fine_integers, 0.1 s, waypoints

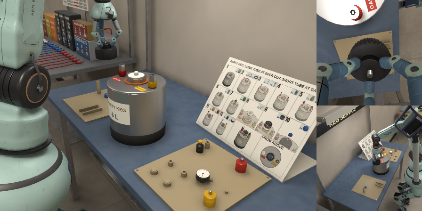R 326 224 314, 0 1 -100, -77 64 0, 35, tips 0 -24 146, 22 13 146, -23 14 146. Base. Camera -136 -755 556, 53 73 -43, 81 -59 1
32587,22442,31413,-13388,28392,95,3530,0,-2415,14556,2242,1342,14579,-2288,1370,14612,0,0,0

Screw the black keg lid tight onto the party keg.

33248,18251,33413,-16402,26771,99,2143,0,748,12680,-1635,-964,11588,1610,-1029,11521,-43,-1,-5
